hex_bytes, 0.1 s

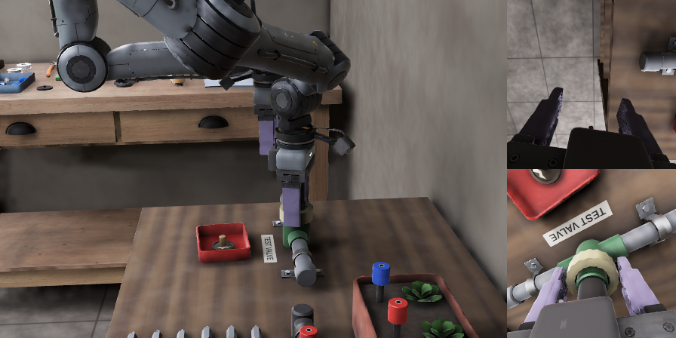R 65 484 1106, 0 100 0, 25 0 97, 64. L 24 437 1356, 0 100 0, -16 0 -99, 70. Base. Camera 555, -1 34 94, 100 2 0

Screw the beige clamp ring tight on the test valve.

8017FE8047FF7FF56051E800800800800800800417800800800
